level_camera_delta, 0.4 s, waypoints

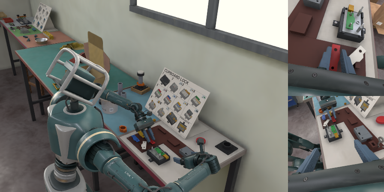R 209 868 1008, -37 50 78, 90 0 43, 89. L 60 993 1301, 44 66 -62, -81 0 -58, 23. Base. Camera 1024, 1 48 88, 100 -2 0

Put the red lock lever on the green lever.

L501481496500500500498 B500500500
